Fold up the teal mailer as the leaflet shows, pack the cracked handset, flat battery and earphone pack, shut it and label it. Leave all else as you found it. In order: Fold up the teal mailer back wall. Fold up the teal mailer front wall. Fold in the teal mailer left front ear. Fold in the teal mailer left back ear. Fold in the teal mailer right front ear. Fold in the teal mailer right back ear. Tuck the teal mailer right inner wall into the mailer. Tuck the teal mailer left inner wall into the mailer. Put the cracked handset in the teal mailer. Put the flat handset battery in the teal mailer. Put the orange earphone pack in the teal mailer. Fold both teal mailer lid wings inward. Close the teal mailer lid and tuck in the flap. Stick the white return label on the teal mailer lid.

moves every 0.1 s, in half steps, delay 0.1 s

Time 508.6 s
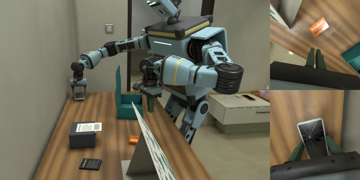C519 R403632599499600500403499476067e458554647 L520602465507600502454502589007e585550428

R512470499
hold
hold
hold
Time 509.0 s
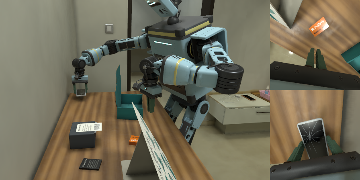C519 R405629599500600500403500476067e458552649 L520602465507600502454502589007e585550428

B499501499
B495504491
B487509475
B478516458
B471522445
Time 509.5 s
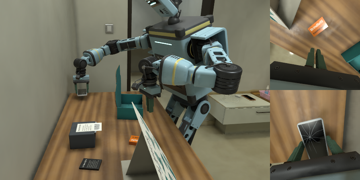C519 R410629607500600500402500481067e470552656 L519602467507600501458502591007e581550426

B467525437
B466526434
B468525437
B472521446
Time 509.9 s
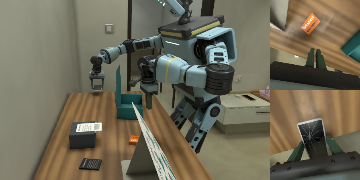C519 R435629630499600500400499497067e497552668 L519602475507600500474502596007e574550424

B479516459
B488509476
R496502501501500498500
hold
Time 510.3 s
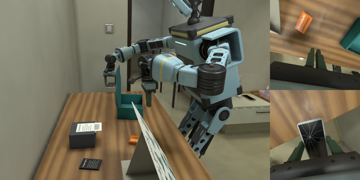C519 R456628645499600500401499510067e523552675 L519602480507600499486502599007e567550423

hold
hold
hold
hold
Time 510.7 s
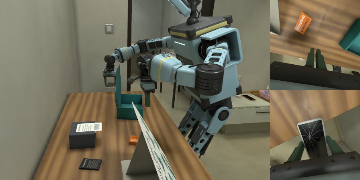C519 R454629646500600500401500510067e522552675 L518602480507600499486502599007e567550424

hold
R512468460499498504500
R529438418498496509500
R539428403497496511500
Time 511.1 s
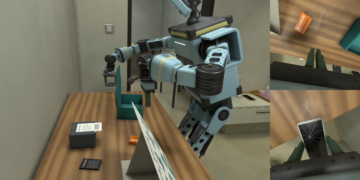C519 R456624640498600500400498509067e523550676 L518602480507600499486502599007e567550424

R551442409496498509500
R567462415496500509500e507486511
R583482421496500509500e509492512
R594492424496502509500
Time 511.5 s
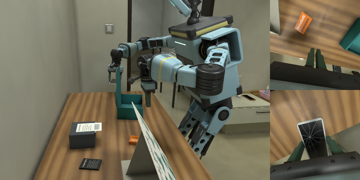C519 R469614620490599498401490508067e524547679 L518602480507600499486502599007e567550424

R598498423496502509500
R596498422496502509500
R590500417496502507500
R569502408
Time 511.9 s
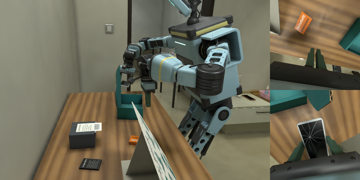C519 R490613603482598496402483510067e523550676 L518602480507600499486502599007e567550424

R544502396500498498500e444520417
R522504385502498493500e435516393
R508504376503498489500e438516378
R503504373503496489500e449516371
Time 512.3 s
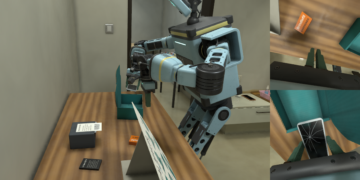C519 R498615580485599497402485509067e510555654 L518602480507600499486502599007e567550424

R501502374503496489500e463512369
R501500376503496489500e475508370
R501502384504496491500e487506377
R502502427
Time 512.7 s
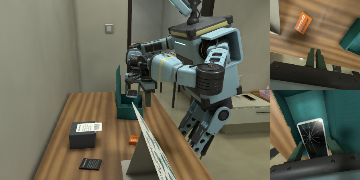C519 R498615553493600500400493506067e504557626 L518602480507600499486502599007e567550424

R500500475500500498500
hold
hold
hold
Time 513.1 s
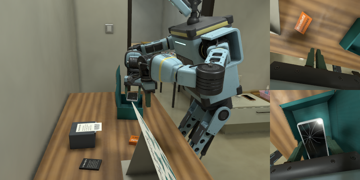C519 R498616547495600500400495506067e504557623 L518602480507600499486502599007e567550424

hold
R498534499
R495568497
R498582499
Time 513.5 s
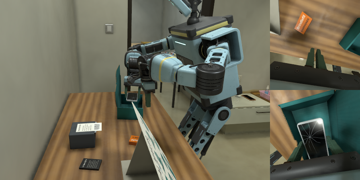C519 R498621547495600500400495506067e505561622 L518602480507600499486502599007e567550424

R500574498
R502562500
R502544500500500500511
R500522500
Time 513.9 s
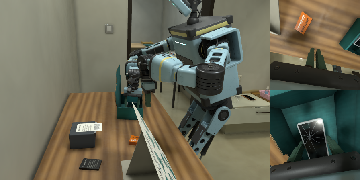C519 R497636547495600500400495506067e508568621 L518602480507600499486502599007e567550424

hold
R500500500
hold
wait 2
R500462500e489476505
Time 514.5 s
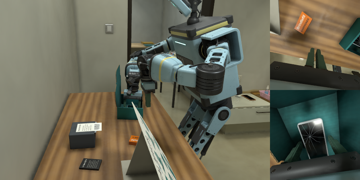C519 R497637547495600500400495506078e508568621 L518602480507600499486502599007e567550424

R500422502e482458511
R503408512500506500500e482454519
R509418527500516500500
R512436557501534498500
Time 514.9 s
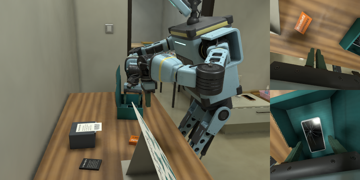C519 R498622548495600500401495509078e505560625 L518602480507600499486502599007e567550424

R516456587501550496500
R519476609500562494500
R520486619500570494500e527496613
R521490623502572493500
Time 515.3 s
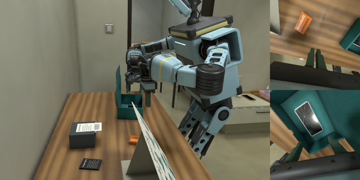C519 R502613568498600502412498547078e508558646 L518602480507600499486502599007e567550424

R521490623502572493500
R521490625502572493500
R521488625502572493500
R521490623503572495500e577472608
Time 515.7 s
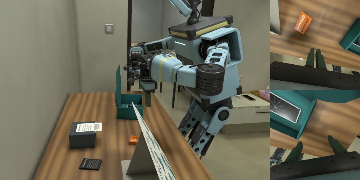C519 R507611595504600502449500586078e521556672 L518602480507600499486502599007e567550424

R518490613503568495500e580466597
R512494571501542496500
R504498524
hold
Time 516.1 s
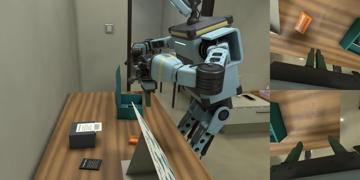C519 R511609613507600500485501599078e532551685 L518602480507600499486502599007e567550424

hold
hold
hold
B500498495
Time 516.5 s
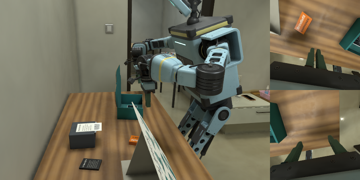C519 R510609614507600501485500599078e532551685 L518602480507600499486502599007e567550424

B501492481
B502484463
B502478451
B501477449
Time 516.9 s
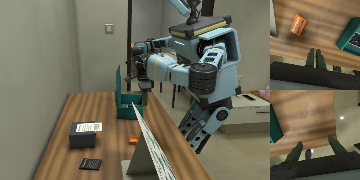C519 R513609621507600501491500600078e539551692 L513602488507600499492501600007e559550429

B501481457
B501489473
hold
hold
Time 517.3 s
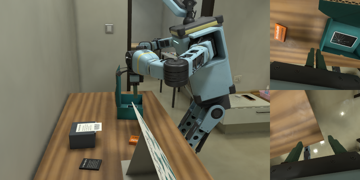C519 R520609642507600499504501600078e555551708 L503602510507600498505502600007e540550444

hold
hold
hold
hold
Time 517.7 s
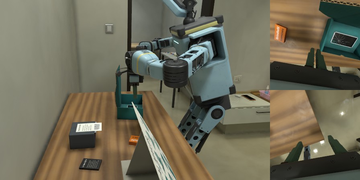C519 R519609641507600499503500600078e554551707 L503602508507600498504502600007e541550444

hold
L476514452496524495514
L452528405491550491528
L443534385488560488500
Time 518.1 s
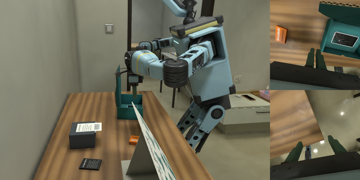C519 R519609641507600499503500600078e554551707 L500604502508600495516504599007e543549442

L442534384488560488540
L441532386489560490540
L443532385487560491540e496494502
L443534385487560491540e493494503
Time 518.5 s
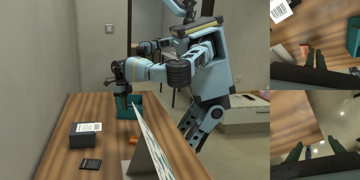C519 R519609641507600499503500600078e554551707 L488610480512598484553507584015e543549442

L441534386487562491540
L441534386487562491535
L441532386487560491535
L441532386488560488500
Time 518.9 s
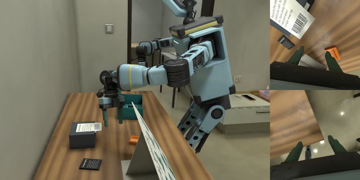C519 R519609641507600499503500600078e554551707 L476618455509595470585508551073e541549443

L440532389489560490521
L444536394488558492500
L449540404488552492503e473514528
L463546429491538495500
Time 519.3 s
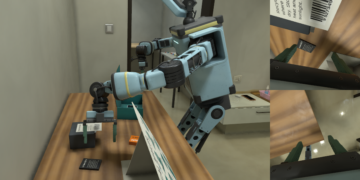C519 R519609641507600499503500600078e554551707 L464625431501592460599503510108e537552447

L476546458495524498500
L487532482497512499500
hold
L498500501
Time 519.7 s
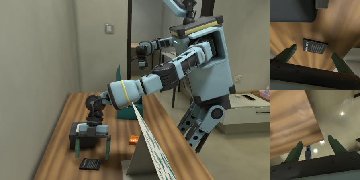C519 R519609641507600499503500600078e554551707 L458634420496590457599499489110e532557453

hold
L499504498500500500497
L497518493
L495532489499498503497
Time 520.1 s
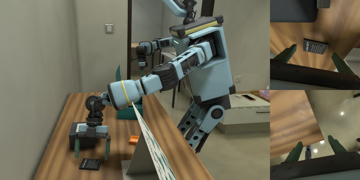C519 R519609641507600499503500600078e554551707 L458634420496590456599500489107e532557453

L497526493
L498508496500500500500
hold
L500500500500500500497
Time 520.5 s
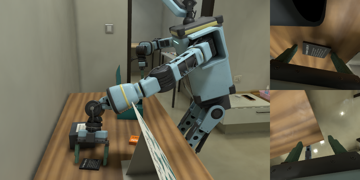C519 R519609641507600499503500600078e554551707 L457639419495590456599500490104e530560457

hold
L500500500500500500497
hold
L500500500500500500497
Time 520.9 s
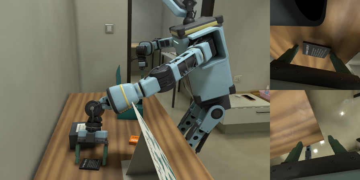C519 R519609641507600499503500600078e554551707 L457639419495590456599500490098e530560457

hold
L500500500500500500497
hold
L500500500500500500497
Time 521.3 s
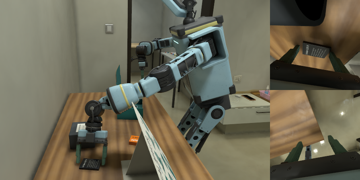C519 R519609641507600499503500600078e554551707 L457639419495590456599500490092e530560457

hold
L500500500500500500497
hold
L500500500500500500497
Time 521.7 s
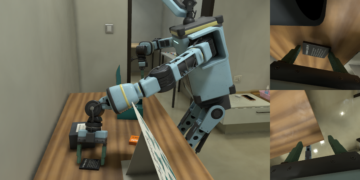C519 R519609641507600499503500600078e554551707 L457639419495590456599500490086e530560457

hold
L500500500500500500497
hold
L500500500500500500497
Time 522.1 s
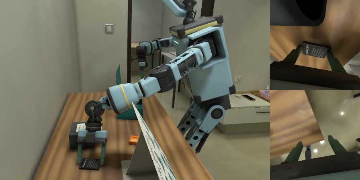C519 R519609641507600499503500600078e554551707 L457639419495590456599500490080e530560457

hold
L500500500500500500497
hold
L500500500500500500497
L500500500500500500497
L500500500500500500497
L500500500500500500497
L500500500500500500497
hold
hold
L500498500
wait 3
L500480500
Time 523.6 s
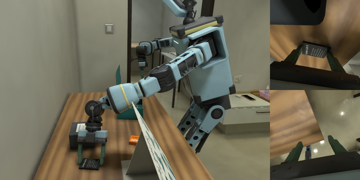C519 R519609641507600499503500600078e554551707 L457638419495590456599500490077e530560457

L499460498
L499452498
L499458498
L497474499
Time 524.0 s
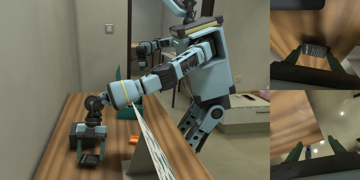C519 R519609641507600499503500600078e554551707 L457631418495590456599500490077e532555452

L498490501
hold
hold
B499500500
B491499500
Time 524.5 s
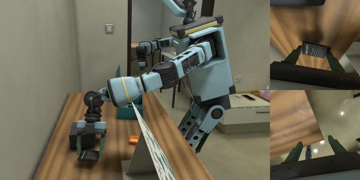C519 R519609641507600499503500600078e554551707 L457628418495590456599500490077e532554452

B476496499
B461494497
B451493497
B451492497
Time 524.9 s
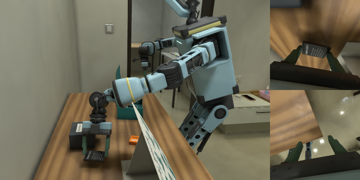C519 R528609642508600499504500600078e564551708 L465629420496590456599500490077e541555454

B459493498
B473496498
B489499499
hold
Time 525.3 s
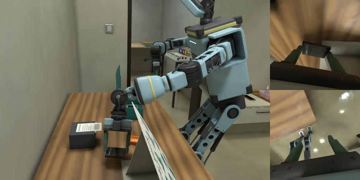C519 R548609645507600499505501600078e583551711 L483628423494590456599501489077e558554456

hold
hold
hold
hold
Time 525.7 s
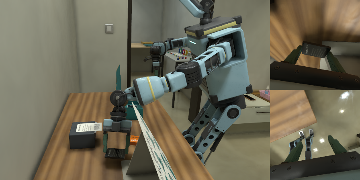C519 R547609645507600499505500600078e583551711 L482629423495590456599500489077e558554456

hold
hold
hold
hold
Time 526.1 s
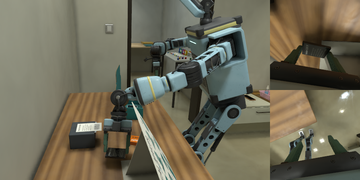C519 R548609645507600499505500600078e583551711 L482628423495590456599500489077e558554456

L505482553496492497500
L510464604494484496500
L512456627494486496500
L517458625494490496500
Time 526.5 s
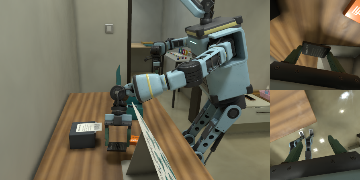C519 R548609645507600499505500600078e583551711 L484624437499589454600499496077e558552456

L522464627496500497500e491486504
L527470627502512499500e496486500
L531476627504520500500e499492498
L533478626505522502500e495496504
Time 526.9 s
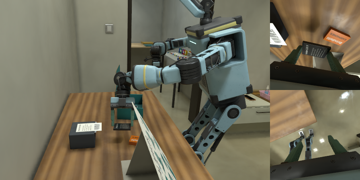C519 R548609645507600499505500600078e583551711 L489616464498588453600498492077e557550456

L530482628503520501500e484502518
L524484630503514501500e470506534
L516494632504502500500e456512556
L507498632503492501500e449516575
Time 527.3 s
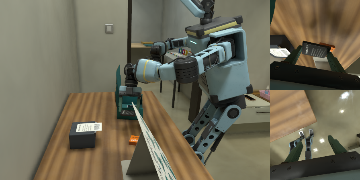C519 R548609645507600499505500600078e583551711 L495613488491589455598500480077e554550460

L501500632502488499500e445518590
L501506632502486499500e445508599
L499504633502484499500e449490606
L498500623503486501500e457480605
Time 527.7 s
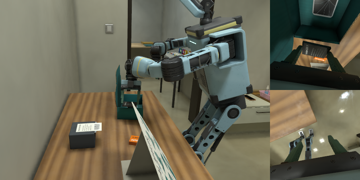C519 R548609645507600499505500600078e583552711 L496613517495590456599500488077e542553478

L501500577501492502500e476486567
L500500524500496500500
hold
hold
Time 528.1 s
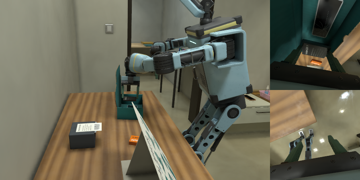C519 R548609645507600499505500600078e583551711 L496613534498590456600500496077e537551493

L497534499
L493570499
L495584498
L497576499
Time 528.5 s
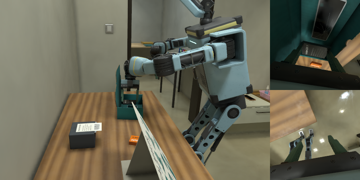C519 R548609645507600499505500600078e583551711 L495623534498590456600499495077e538557495

L500562500
L502544499501500502512
L500522500
hold
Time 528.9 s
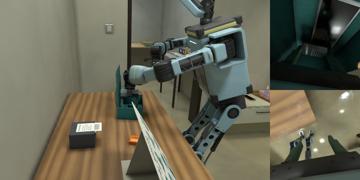C519 R548609645507600499505500600078e583551711 L495634534498590456600500495081e539562497

hold
hold
hold
L500458500
L503418496500498500500e491454476
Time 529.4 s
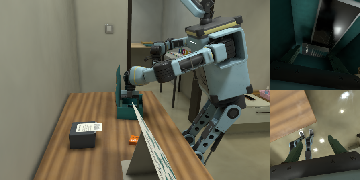C519 R548609645507600499505500600078e583551711 L495635534498590457600500495089e539562498

L506408484504494503500
L512424465508488503500
L516452435517476508500
L520480406526464512500
